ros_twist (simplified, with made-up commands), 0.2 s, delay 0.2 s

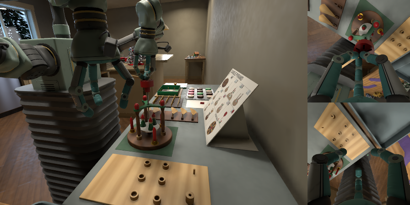R 420 -365 286, 1 -2 -100, -95 -32 -1, 67, tips 0 -42 147, 36 21 146, -37 21 147. L 411 -29 288, -16 8 -98, 86 -48 -18, 3, tips 0 12 147, 8 -4 146, -7 -4 146. Base. Camera 614 -660 401, -24 91 -33, 97 24 -4

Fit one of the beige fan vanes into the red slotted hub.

right_twist: {linear: {x: 0.000, y: 0.000, z: 0.000}, angular: {x: 0.00, y: 0.00, z: 0.00}}
right_gripper: {position: 0.069}
right_thumb: {thumb_x: 0.000, thumb_y: 0.000, thumb_z: 0.000}
right_index: {index_x: 0.000, index_y: 0.000, index_z: 0.000}
right_middle: {middle_x: 0.000, middle_y: 0.000, middle_z: 0.000}
left_twist: {linear: {x: 0.000, y: 0.003, z: 0.025}, angular: {x: 0.00, y: 0.00, z: 0.00}}
left_gripper: {position: 0.009}
left_thumb: {thumb_x: 0.000, thumb_y: 0.015, thumb_z: 0.000}
left_index: {index_x: 0.017, index_y: -0.007, index_z: 0.000}
left_middle: {middle_x: -0.017, middle_y: -0.006, middle_z: 0.000}
cmd_vel: {linear: {x: 0.000, y: 0.000}, angular: {z: 0.00}}
